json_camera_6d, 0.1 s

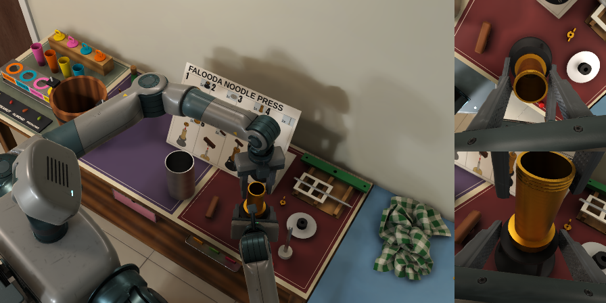R 82 177 1571, 4 -28 96, 100 7 -2, 92. L 83 115 1498, -2 63 78, 97 -17 16, 63. Base. Camera 2198, 2 -63 -78
{"right": {"position": [0.082, 0.177, 1.571], "rotation": [0.056, -0.959, -0.279, 0.998, 0.066, -0.025], "gripper": 0.092}, "left": {"position": [0.083, 0.115, 1.498], "rotation": [-0.233, -0.760, 0.607, 0.972, -0.168, 0.163], "gripper": 0.063}, "base": [0.000, 0.000, 0.000]}

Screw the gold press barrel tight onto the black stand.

{"right": {"position": [0.082, 0.177, 1.571], "rotation": [0.054, -0.958, -0.280, 0.998, 0.064, -0.027], "gripper": 0.081}, "left": {"position": [0.083, 0.115, 1.498], "rotation": [-0.292, -0.748, 0.596, 0.956, -0.213, 0.200], "gripper": 0.063}, "base": [0.000, 0.000, 0.000]}
